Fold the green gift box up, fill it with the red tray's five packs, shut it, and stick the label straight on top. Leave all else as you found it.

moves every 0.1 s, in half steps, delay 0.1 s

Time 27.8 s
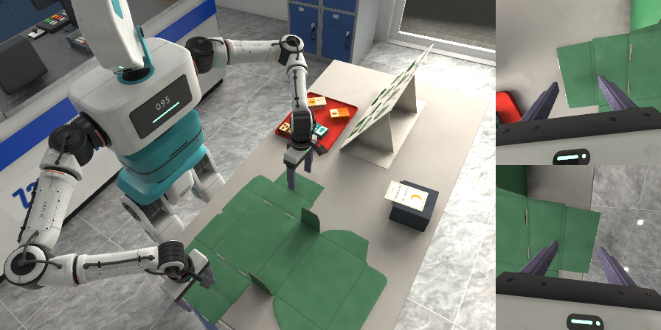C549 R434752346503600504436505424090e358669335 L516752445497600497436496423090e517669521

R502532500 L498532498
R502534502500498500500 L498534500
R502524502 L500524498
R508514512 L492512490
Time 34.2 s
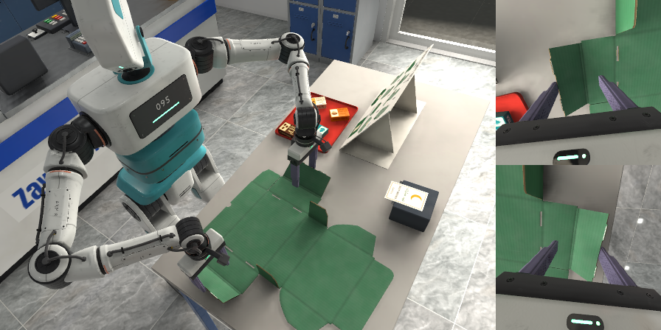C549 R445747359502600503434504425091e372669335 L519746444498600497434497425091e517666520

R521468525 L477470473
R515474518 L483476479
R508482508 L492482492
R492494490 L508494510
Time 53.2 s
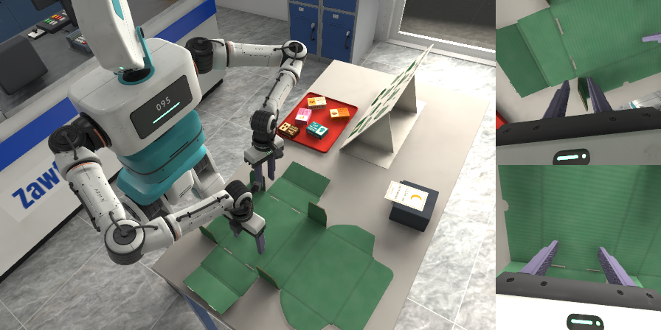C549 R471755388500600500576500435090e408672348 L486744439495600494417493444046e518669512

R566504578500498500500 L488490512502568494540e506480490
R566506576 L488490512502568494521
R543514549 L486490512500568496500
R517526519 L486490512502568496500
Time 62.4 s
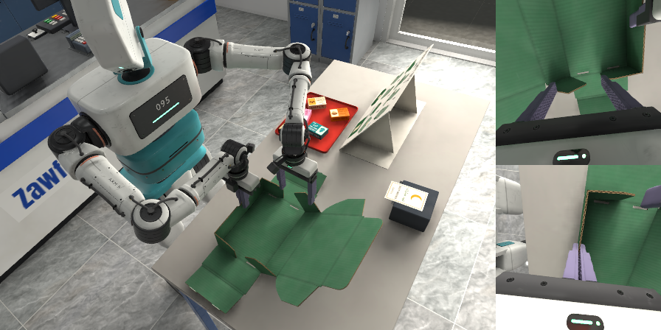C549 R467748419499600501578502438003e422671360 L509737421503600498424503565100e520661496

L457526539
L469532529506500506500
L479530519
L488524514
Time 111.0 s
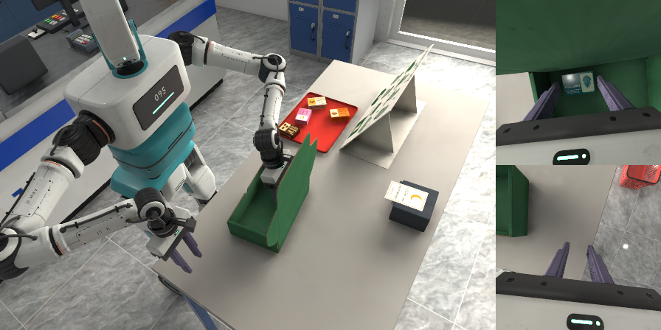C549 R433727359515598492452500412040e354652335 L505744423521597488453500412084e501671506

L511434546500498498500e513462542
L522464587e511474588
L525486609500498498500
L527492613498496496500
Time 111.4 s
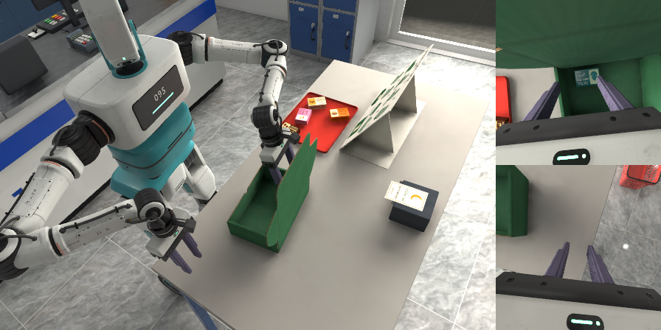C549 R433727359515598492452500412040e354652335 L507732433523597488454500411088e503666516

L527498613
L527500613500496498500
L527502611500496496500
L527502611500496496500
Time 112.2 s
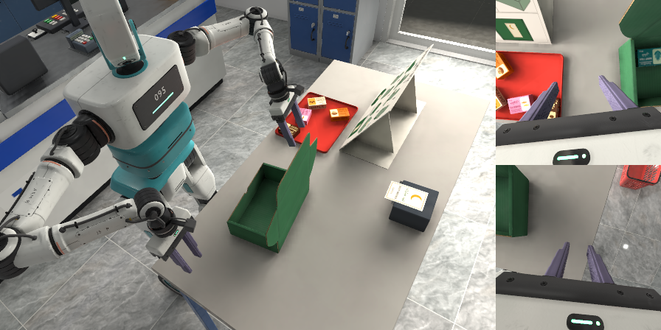C549 R433727359515598492452500412040e354652335 L519731485529595487458500409091e483659569

L527508611498496496500
L525510611500496496500
L527514611498496496500
L527518611
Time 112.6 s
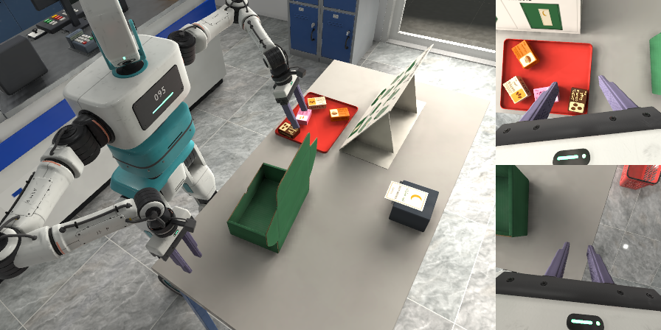C549 R433727359515598492452500412040e354652335 L525733509532594486460500408091e465653584

L523530605500496496500
L521540591500496496500
L512528554
L503510518
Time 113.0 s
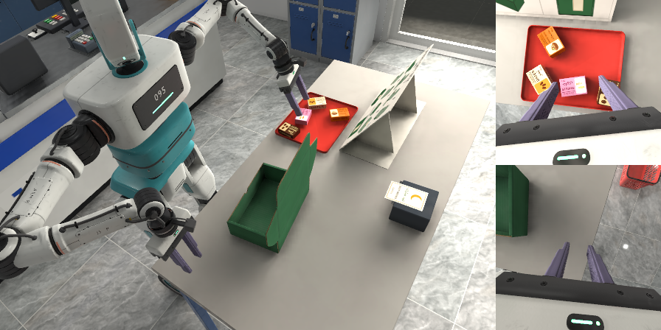C549 R433727359515598492452500412040e354652335 L530740530534593486462500407091e457649588

hold
hold
hold
L500530500500500500495
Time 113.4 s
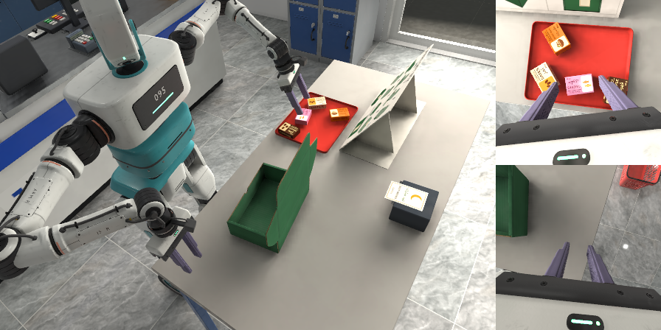C549 R433727359515598492452500412040e354652335 L530741531534593486462500407091e457649588

L500560502
L498566504
L498552502
L500534500
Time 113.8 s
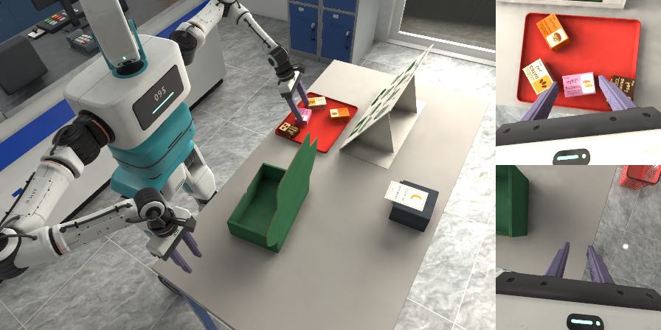C549 R433727359515598491452500412040e354652335 L530752531534593486462500407086e461651586

L500518500
L500508500
L500502500
hold
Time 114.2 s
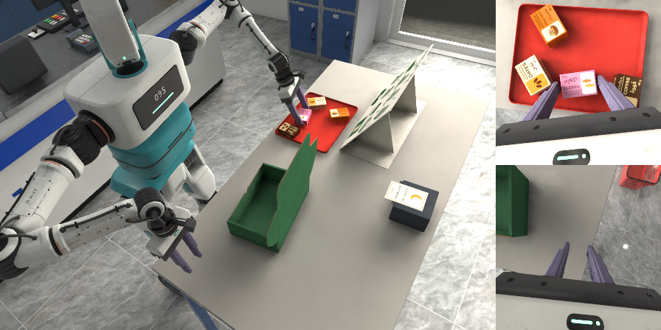C549 R433727359515598492452500412040e354652335 L530756531534593486462500407086e462652586

L500498500500500500473
hold
hold
hold
hold
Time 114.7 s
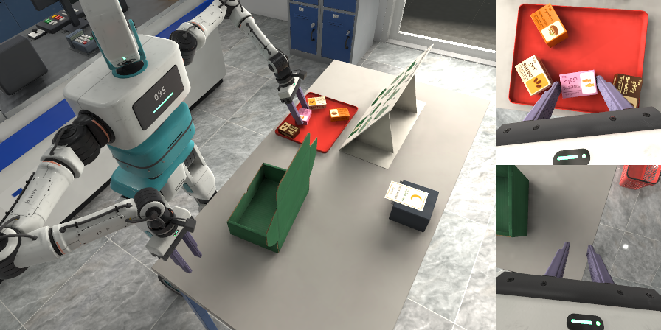C549 R433727359515598492452500412040e354652335 L530756531534593486462500407074e462652586

hold
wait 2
L500482500
L500460500
L500436500e471492517
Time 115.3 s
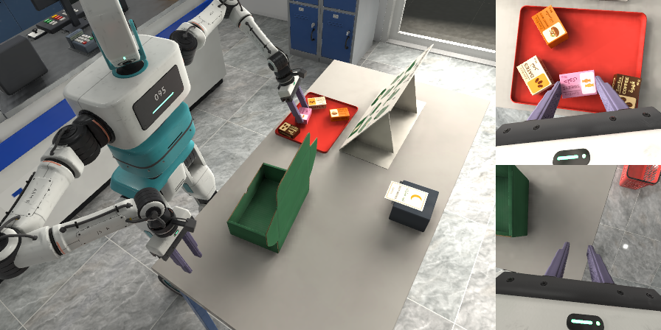C549 R433727359515598491452500412040e354652335 L530751531534593486462500407074e461651586

L498422492
L489424456498502500500
L476438419
L471454393500502500500
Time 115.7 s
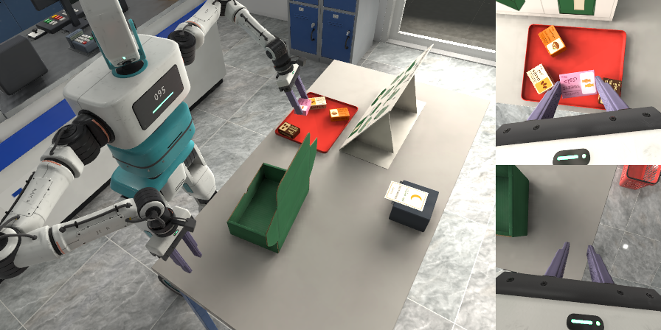C549 R433727359515598491452500412040e354651335 L527736522535593485462500408074e458650587

L467470381500504500500
L465480379
L465484379500502500500
L465488379500504500500
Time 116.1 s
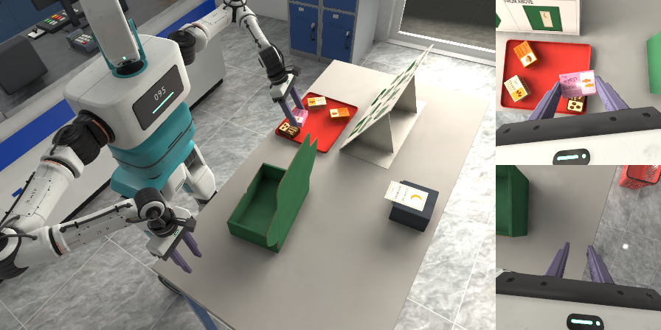C549 R433727359515598491452500412040e355651335 L520730496534593486460501408074e475656577

L468490377
L467492379498504500500e581524400
L465492379e573520388
L465494379498504500500e563516380
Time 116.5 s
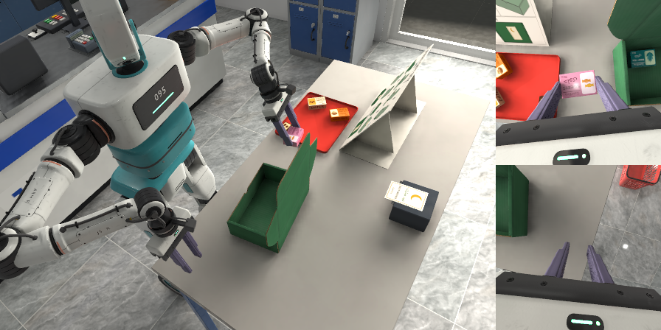C549 R433727359515598491452500412040e355651335 L513728470534593485458500409074e493662555

L466496377
L466498377498504500500
L464498377498504500500
L463498379498504500500
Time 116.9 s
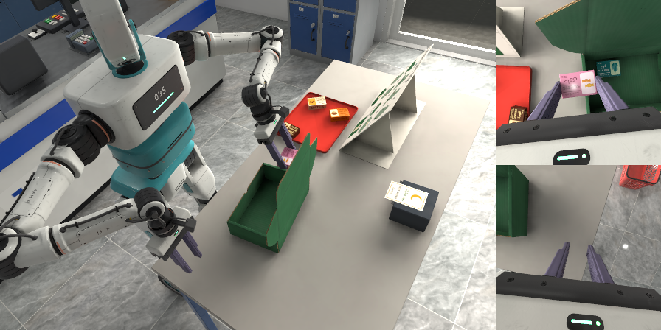C549 R433727359515598491452500412040e355651335 L505728443534593484456500410074e502666527

L465500379498504500500e502504372
L465502379e492500376
L465504379498504500500e480502377
L465510379
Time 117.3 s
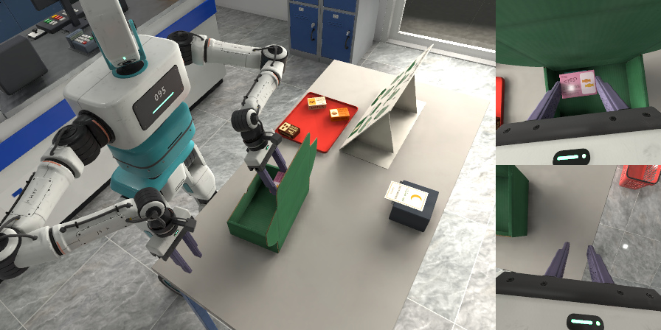C549 R433727359515598491452500412040e355652335 L499729420533593483455500411074e502667505

L469514389498504500500
L480512431
hold
L502500500
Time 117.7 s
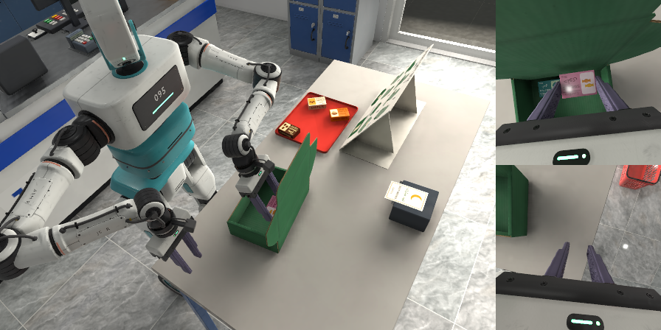C549 R433727359515598491452500412040e355652335 L493731401533593482453500412074e495669484

hold
L500508500
L500542500
L500576500
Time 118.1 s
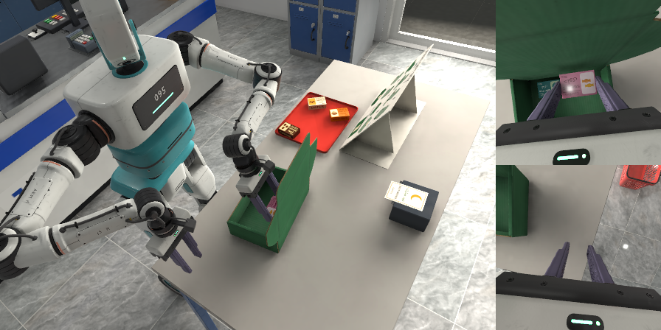C549 R433727359515598491452500412040e354652335 L494735401533593482453500412074e495671485

L500588500e488536498
L500580500
L500562500
L498544502
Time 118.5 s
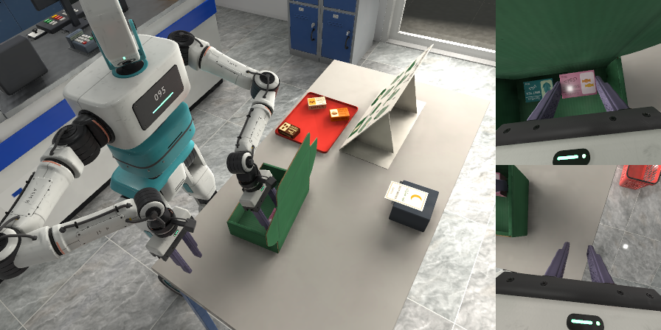C549 R433727359515598491452500412040e354651335 L494752401533593482453500412074e492678485

L500526500
L500514500500500500514
L500506500500500500512
hold
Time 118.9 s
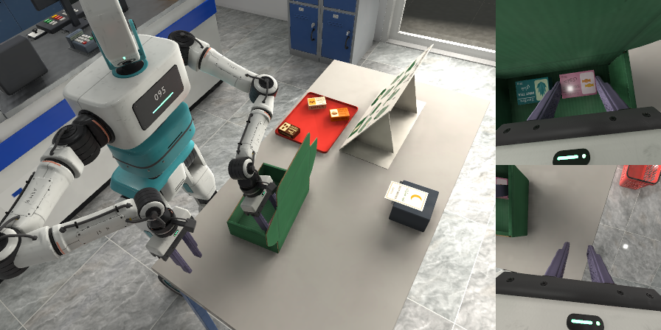C549 R433727359515598492452500412040e354651335 L494756401533593482453500412086e491680485

hold
hold
hold
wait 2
L500458500
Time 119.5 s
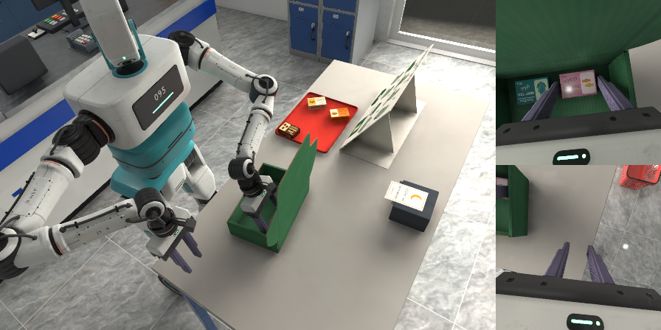C549 R433727359515598492452500412040e354651335 L493756401533593482453500412086e491681485

L500416500
L500398500e518446497
L502406508502500500491
L509432546502502502500
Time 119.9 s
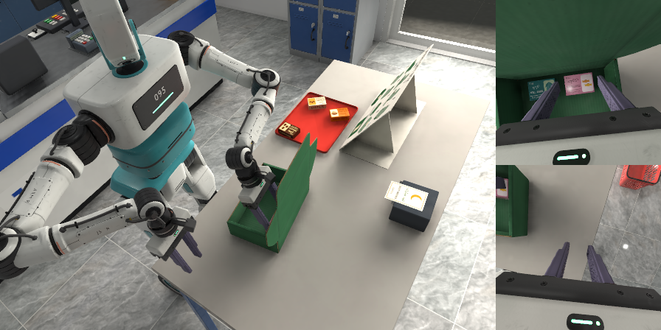C549 R433727359515598492452500412040e354652335 L494739401533593482453500412086e495671485

L517466589504506502500
L523486611504506502500
L521494615504506504500e527488613
L521498617504506504500e519484621
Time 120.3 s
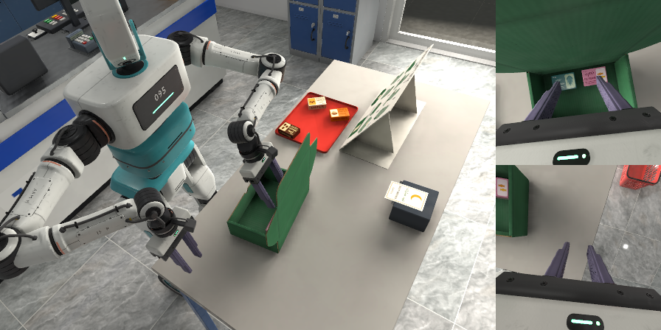C549 R433727359515598492452500412040e354652335 L497731420531593482449500414077e502668507

L521498617504506504500
L521502617504506504500
L521502615504506504500
L521504615506506504500
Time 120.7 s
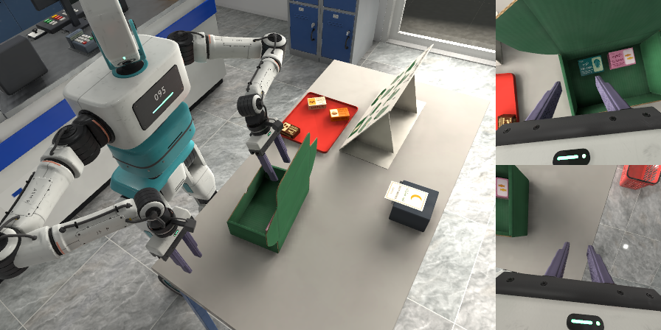C549 R433727359515598492452500412040e354652335 L501730442528594482445500416077e502666527

L521504615506506504500
L521506615504506504500
L521506615502506504500
L521506615504506504500
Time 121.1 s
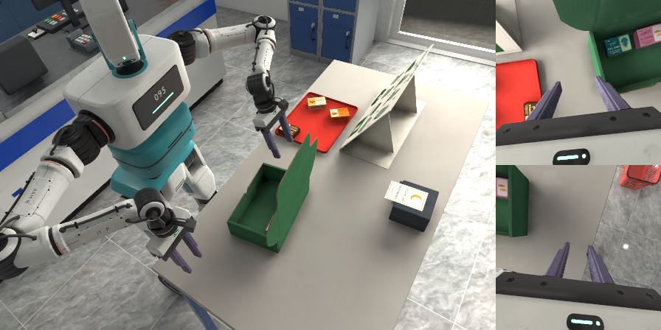C549 R433727359515598492452500412040e354652335 L506731470524596483441500419077e490662560

L521508615504506504500
L521512613504506504500
L521516613504506504500
L521526609504506504500
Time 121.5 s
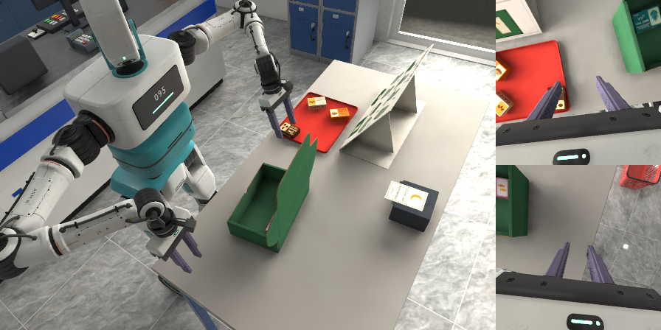C549 R433727359515598492452500412040e354652335 L510733495520597484437500422077e473655579

L517534597502506502500
L510524558
L503508520
hold
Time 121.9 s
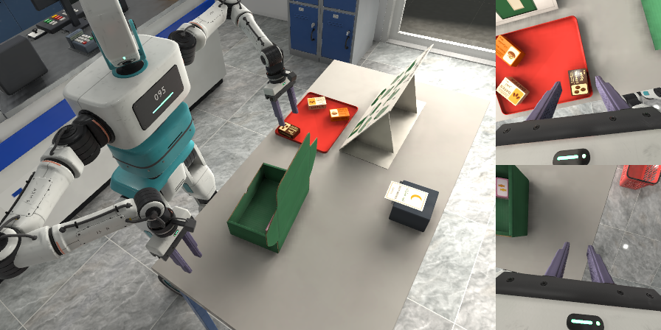C549 R433727359515598492452500412040e354651335 L513739512518597483434500425077e464652585

hold
hold
hold
L500530500500502500504
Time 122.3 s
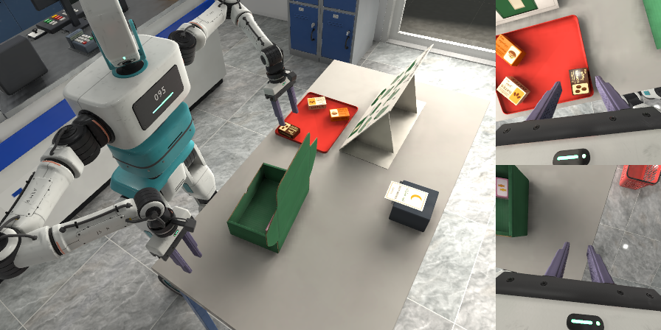C549 R433727359515598491452500412040e354651335 L513739512519597484434500425077e464652585

L498560500
L498566502
L500552502
L498534500
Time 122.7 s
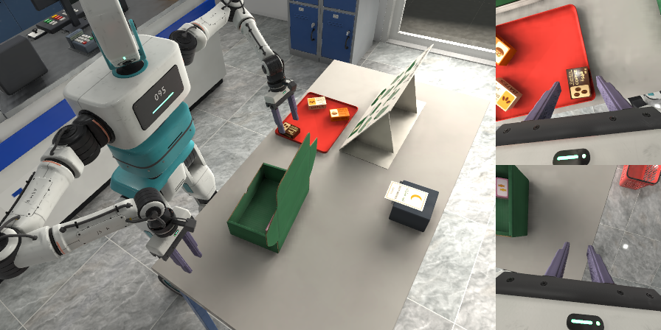C549 R433727359515598491452500412040e354651335 L513751512518597484434500425081e467655583

L500518500
L500508500
hold
hold
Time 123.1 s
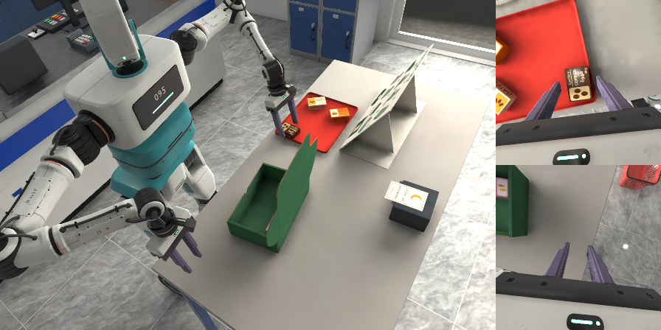C549 R433727359515598492452500412040e354651335 L513754512518597484434500425081e468655582

L500498500500500500460
L500498500500500500460
L500500500500500500460
L500500500500500500466
hold
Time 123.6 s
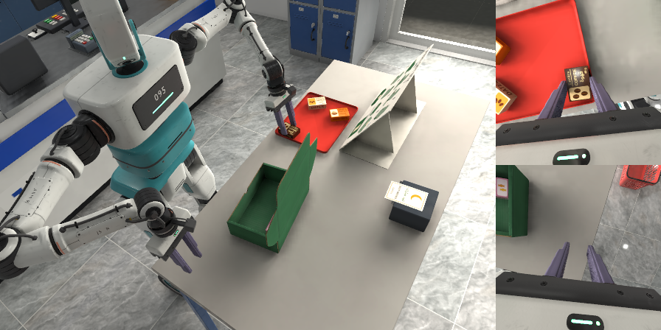C549 R433727359515598492452500412040e354651335 L513754512518597484434500425050e468655582

hold
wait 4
L500482500
L500458500
L500436500
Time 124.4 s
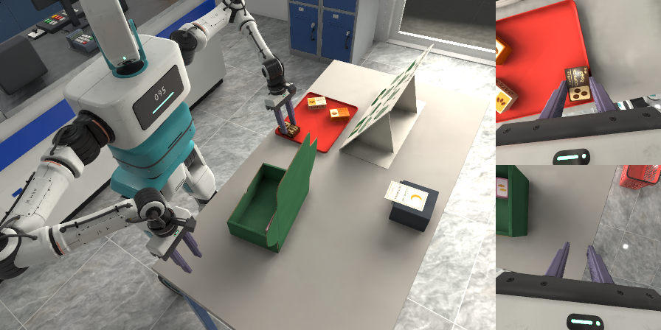C549 R433727359515598491452500412040e354651335 L513749512518597484434500425049e467654583

L498422494
L489420462500496502500
L480428425500492502500
L473446397502490500500
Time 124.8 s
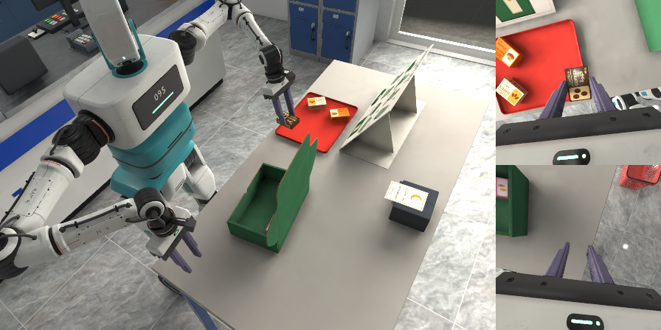C549 R433727359515598491452500412040e354651335 L511733504518597484436500423050e468654582

L469466385502490500500e594524427
L467478379500490500500e599516407
L468484377498490500500e593516391
L465492379498490502500e582522376
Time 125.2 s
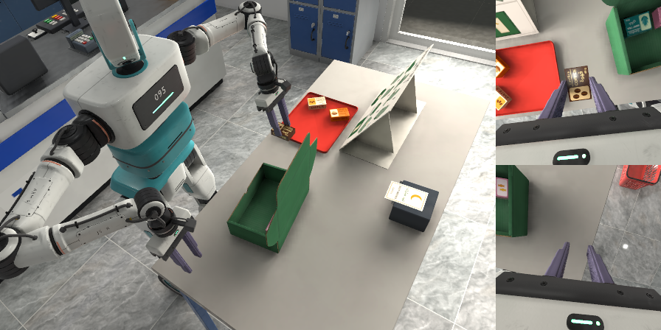C549 R433727359515598491452500412040e355652335 L504727478520597487442501418050e489658562

L467494379498490500500
L466498377498490500500
L464502377498490500500
L465510379498490500500
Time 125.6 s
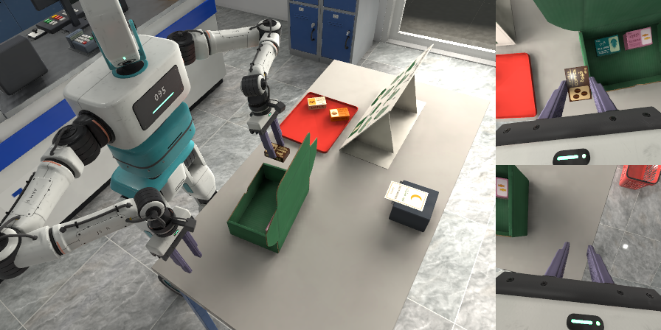C549 R433727359515598491452500412040e355652335 L497726451521597488449500414050e502663532

L469518391498492500500e509514378
L480514433498496500500
L495504476
L500500500498500500500
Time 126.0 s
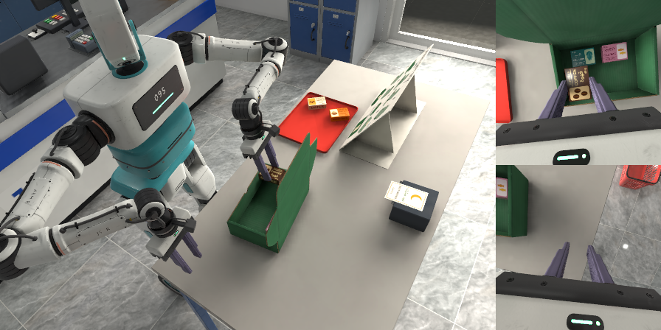C549 R433727359515598491452500412040e355652335 L492729436521597489453500412049e503665514

hold
hold
L500542500
L500582502
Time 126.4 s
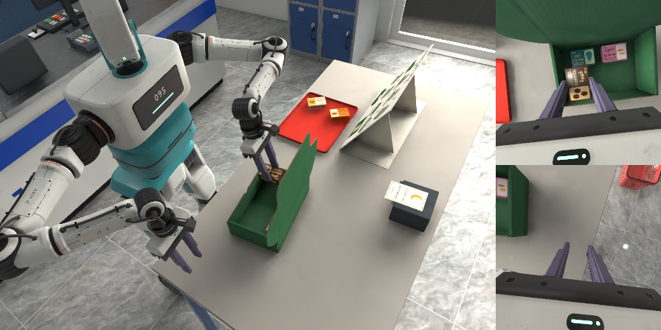C549 R433727359515598492452500412040e354652335 L492732436521597489453500412049e503667515

L500592500
L500580500
L500562500
L500544500
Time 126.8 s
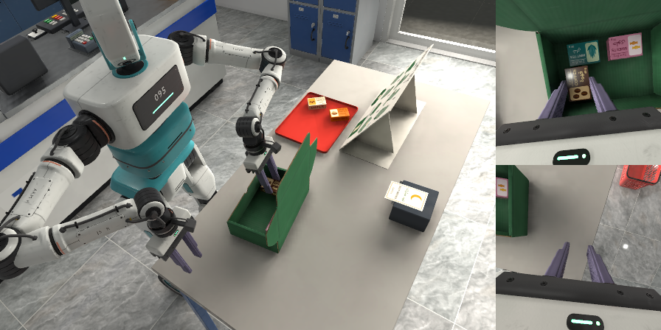C549 R433727359515598492452500412040e354652335 L492749436521597489453500412049e501674515

L500528500e498506498
L500514500500500500514
L500504500500500500512
hold
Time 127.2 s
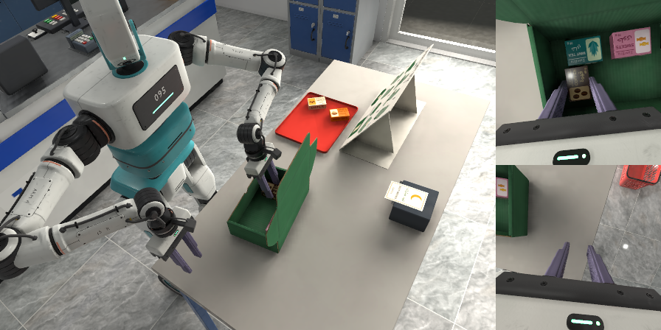C549 R433727359515598492452500412040e354652335 L492754436521597489453500412049e500677515

hold
hold
hold
hold
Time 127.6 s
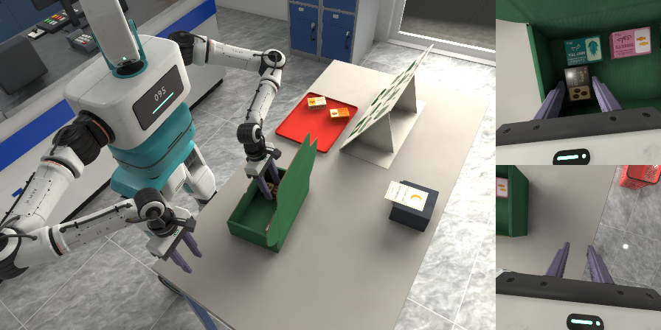C549 R433727359515598491452500412040e354652335 L492754436521597489453500412061e500677515

hold
L500462500
L500424500
L500408500
L506414508502500500517
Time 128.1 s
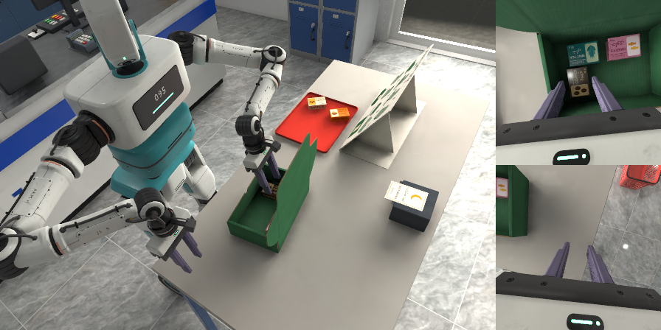C549 R433727359515598492452500412040e354652335 L492741436521597488453500412061e502671515

L533438539502494500500e509462544
L560466574500488502500e502468586
L573486594500486502500
L577494596500484500500
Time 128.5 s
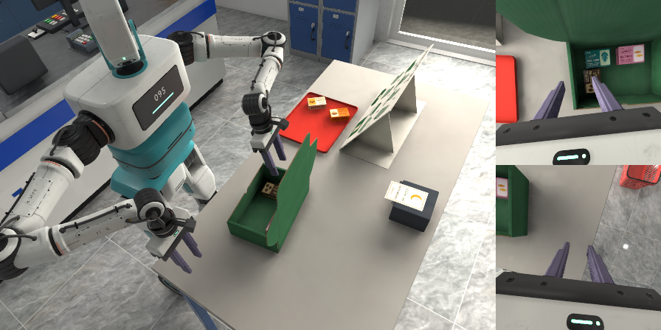C549 R433727359515598492452500412040e354652335 L503731450521597490459499409079e502665531

L575498596502484500500
L575498596502484500500
L577498596502486500500
L577500596500486500500e466482575
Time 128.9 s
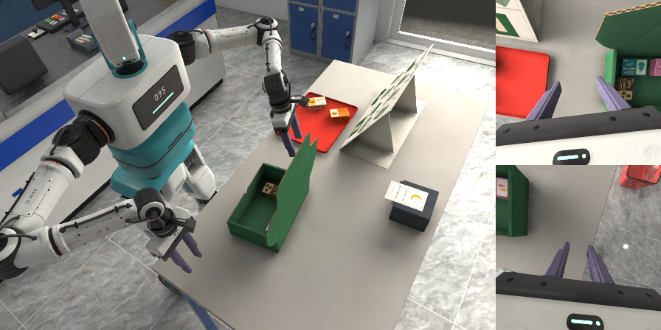C549 R433727359515598492452500412040e354652335 L520731471522597493470500405078e496662550

L577502596500484500500e466484565
L577502596500484498500e468484553
L575504596502484500500
L575506596502484500500
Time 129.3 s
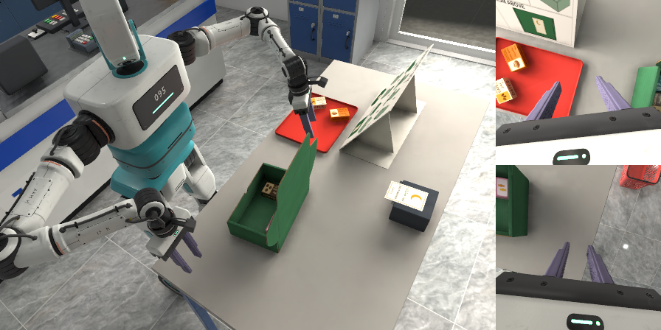C549 R433727359515598492452500412040e354652335 L537731492523597495481500402078e489659563

L575508596500486498500
L577508596500486498500
L577512594500484498500
L575518594502484498500
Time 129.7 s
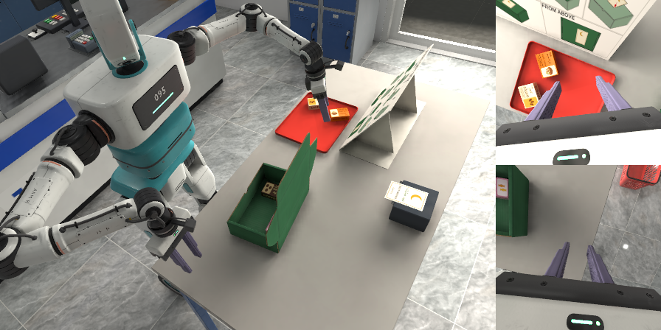C549 R433727359515598492452500412040e354652335 L553733513523597498492499400078e485659568

L571528592502486498500
L564536580500486498500
L539526547
L514510514
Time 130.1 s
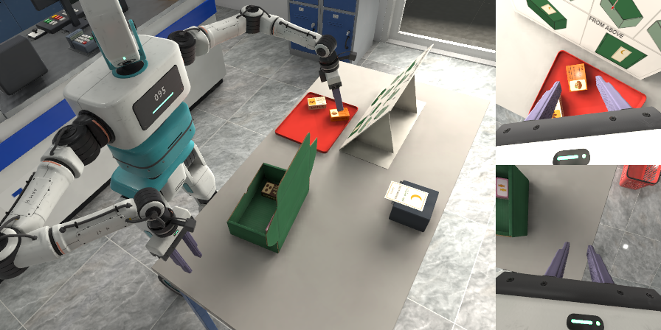C549 R433727359515598491452500412040e354652335 L566740530523597500501499400078e486661566

hold
hold
hold
hold
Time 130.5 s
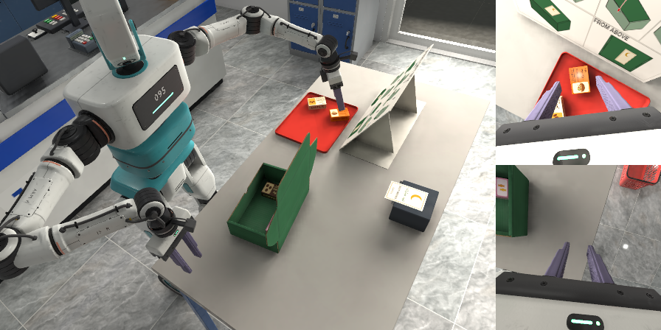C549 R433727359515598491452500412040e354652335 L566740530524597500501500400078e486661566

L502530498500500500503
L506560496e510512484
L504566498
L502550500
